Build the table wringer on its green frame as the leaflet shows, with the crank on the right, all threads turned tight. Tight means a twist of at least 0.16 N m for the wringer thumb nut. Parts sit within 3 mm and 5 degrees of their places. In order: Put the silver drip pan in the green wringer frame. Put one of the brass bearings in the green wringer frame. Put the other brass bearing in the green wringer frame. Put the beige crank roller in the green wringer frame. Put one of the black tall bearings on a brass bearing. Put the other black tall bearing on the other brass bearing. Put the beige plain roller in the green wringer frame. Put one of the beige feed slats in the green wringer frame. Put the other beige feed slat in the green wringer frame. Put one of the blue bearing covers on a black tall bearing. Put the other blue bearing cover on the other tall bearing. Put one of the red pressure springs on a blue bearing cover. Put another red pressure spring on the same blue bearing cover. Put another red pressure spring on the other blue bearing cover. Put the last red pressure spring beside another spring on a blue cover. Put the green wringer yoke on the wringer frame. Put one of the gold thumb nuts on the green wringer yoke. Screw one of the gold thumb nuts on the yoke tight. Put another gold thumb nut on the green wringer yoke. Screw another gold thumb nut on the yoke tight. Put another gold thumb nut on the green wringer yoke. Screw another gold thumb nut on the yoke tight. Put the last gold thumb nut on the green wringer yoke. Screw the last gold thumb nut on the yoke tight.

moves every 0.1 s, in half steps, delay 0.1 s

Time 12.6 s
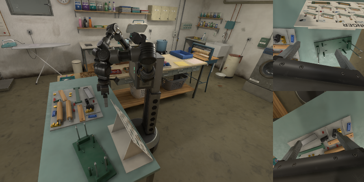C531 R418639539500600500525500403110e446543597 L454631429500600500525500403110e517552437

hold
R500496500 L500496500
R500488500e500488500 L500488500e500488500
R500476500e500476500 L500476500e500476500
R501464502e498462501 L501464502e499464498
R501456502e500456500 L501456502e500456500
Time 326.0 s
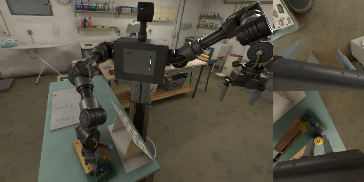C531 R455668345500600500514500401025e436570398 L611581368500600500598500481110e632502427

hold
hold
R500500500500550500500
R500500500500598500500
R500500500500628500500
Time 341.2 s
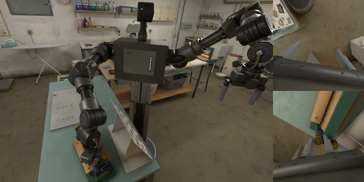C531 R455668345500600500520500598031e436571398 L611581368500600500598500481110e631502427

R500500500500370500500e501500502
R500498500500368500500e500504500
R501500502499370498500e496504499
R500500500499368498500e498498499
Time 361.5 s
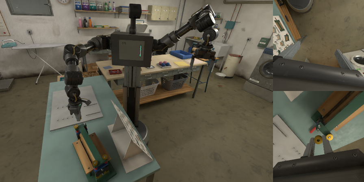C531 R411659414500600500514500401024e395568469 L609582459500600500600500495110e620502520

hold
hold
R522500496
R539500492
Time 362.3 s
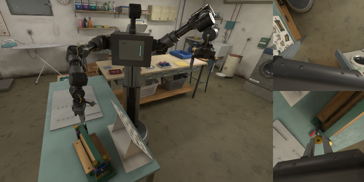C531 R419661413500600500514500401024e400569468 L609582459500600500600500495110e620502520

R498528499
R499522498
R500516500
R501514502
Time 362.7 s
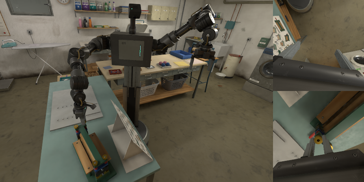C531 R419665413500600500514500401024e403572467 L608581459500600500600500495110e620502520

R501510502
hold
hold
hold
R501504502502548499500
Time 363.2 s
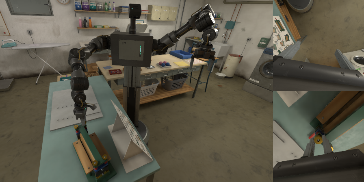C531 R419667413500600500514500401024e403573467 L608581459500600500600500495110e620502520

R501504502502596499500
R501504502502624499500
R501504502502628499500e501514504
R501504502500628500500e498506501
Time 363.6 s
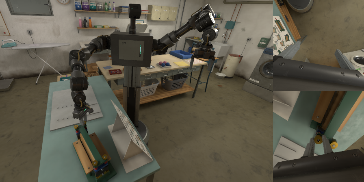C531 R419667413500600500464500407024e403576467 L608581459500600500600500495110e620502520

R501504502500630500500e498500501
R501504502502628499500e502500501
R502504501502626499500
R502504501500628500500e500504500
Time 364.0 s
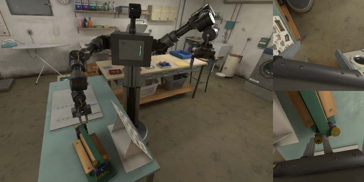C531 R419667413500600500406500467024e403576467 L608581459500600500600500495110e620502520

R502504501500628500500e499500498
R502504501502628499500e502498501
R502504501502628499500e504502499
R502504501502628499500
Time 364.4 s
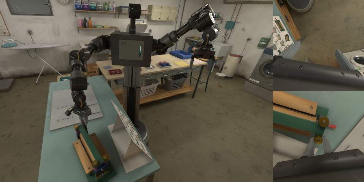C531 R419667413500600500413500549024e403577467 L608582459500600500600500495110e620502520

R502504499500626500500e503504497
R502504499500628500500e502500499
R502504499502628499500e506500500
R502504499502630499500e506502500
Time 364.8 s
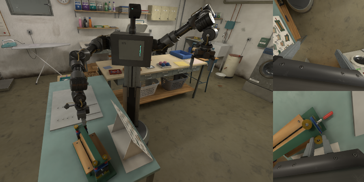C531 R419667413500600500481500598024e403577467 L608581459500600500600500495110e620502520

R502504499502628499500
R502504499500628500500e502504499
R500504500500628500500e499500498
R500504500502628499500e504496499
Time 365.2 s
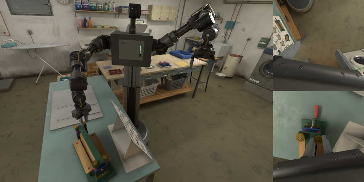C531 R419667413500600500562500578024e404578467 L608581459500600500600500495110e620502520

R500504500502628499500
R500504500500630500500e500504500
R500504500500630500500e500504500
R500504500500626500500
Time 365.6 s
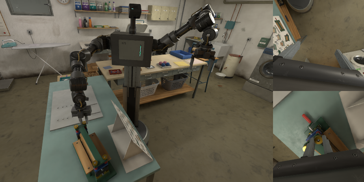C531 R419667413500600500600500503024e404578467 L608581459500600500600500495110e620502520

R500504500500620500510e499514502
R501504502500582500507
R501504502500532500500
R501502502499460498500
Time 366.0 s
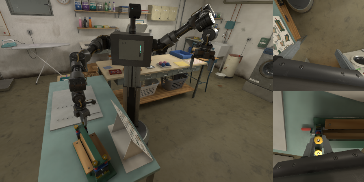C531 R419667413500600500575500434028e404579468 L608581459500600500600500495110e620502520

R500498500499406498500
R500498500500376500500
R502500499500370500500e508472498
R500498500500368500500
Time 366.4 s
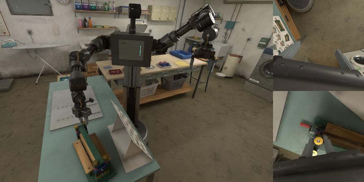C531 R419668413500600500597500476031e403577467 L608581459500600500600500495110e620502520

R501498502500368500500
R501500502500368500500
R498500501499370498500
R498500501499370498500e500486500
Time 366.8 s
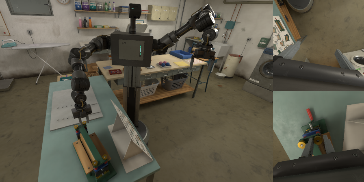C531 R419667413500600500579500561031e404572467 L609582459500600500600500495110e620502520

R500498500499370498500e501492502
R500500500498368501500e499498498
R500500500498368501500e499498498
R500500500500370500500e502498501
